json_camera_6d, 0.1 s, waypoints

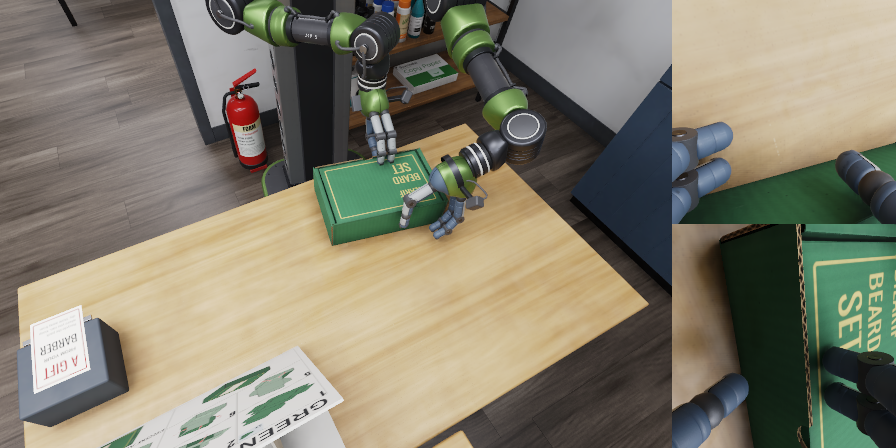R 98 -150 854, 17 96 23, 20 20 -96, 43, tips 0 -30 145, 12 31 147, -12 31 147. L 170 2 772, -40 74 53, -90 -19 -40, 60, tips 0 39 146, 12 -37 146, -12 -38 147. Base. Camera 1517, 1 -57 -82
{"right": {"position": [0.098, -0.150, 0.854], "rotation": [0.965, -0.209, 0.158, 0.200, 0.200, -0.959], "gripper": 0.043, "thumb": [0.000, -0.030, 0.145], "index": [0.012, 0.031, 0.147], "middle": [-0.012, 0.031, 0.147]}, "left": {"position": [0.170, 0.002, 0.772], "rotation": [0.194, 0.639, -0.744, -0.895, -0.194, -0.401], "gripper": 0.060, "thumb": [0.000, 0.039, 0.146], "index": [0.012, -0.037, 0.146], "middle": [-0.012, -0.038, 0.147]}, "base": [0.000, 0.000, 0.000]}

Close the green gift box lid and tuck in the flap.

{"right": {"position": [0.098, -0.148, 0.856], "rotation": [0.964, -0.209, 0.163, 0.205, 0.199, -0.958], "gripper": 0.028, "thumb": [0.000, -0.030, 0.145], "index": [0.012, 0.026, 0.146], "middle": [-0.012, 0.026, 0.146]}, "left": {"position": [0.170, 0.003, 0.772], "rotation": [0.195, 0.641, -0.742, -0.896, -0.191, -0.400], "gripper": 0.060, "thumb": [0.000, 0.039, 0.145], "index": [0.012, -0.038, 0.146], "middle": [-0.012, -0.038, 0.147]}, "base": [0.000, 0.000, 0.000]}
